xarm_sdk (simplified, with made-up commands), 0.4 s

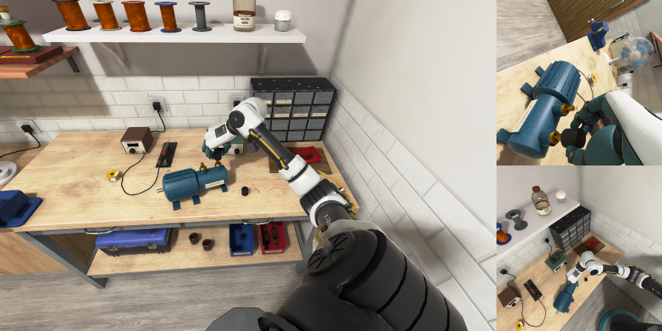R 532 -401 990, 34 -19 -92, 50 86 1, 20, tips 15 29 124, 24 65 125, 6 63 126, -10 42 56, -22 41 51. Base. Head -46 42. Camera 65 -65 1465, 50 -53 -68, -72 -70 2
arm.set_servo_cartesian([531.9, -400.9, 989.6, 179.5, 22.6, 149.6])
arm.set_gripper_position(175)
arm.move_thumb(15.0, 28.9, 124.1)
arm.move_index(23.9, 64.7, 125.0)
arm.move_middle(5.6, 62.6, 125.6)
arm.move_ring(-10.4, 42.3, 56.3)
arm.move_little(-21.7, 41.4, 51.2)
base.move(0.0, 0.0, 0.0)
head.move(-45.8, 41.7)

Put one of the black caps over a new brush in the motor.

arm.set_servo_cartesian([531.7, -400.6, 984.4, 179.3, 23.2, 149.5])
arm.set_gripper_position(42)
arm.move_thumb(16.2, 46.0, 119.1)
arm.move_index(22.5, 55.3, 122.3)
arm.move_middle(5.4, 54.4, 122.6)
arm.move_ring(-10.6, 42.5, 56.1)
arm.move_little(-21.2, 41.4, 51.0)
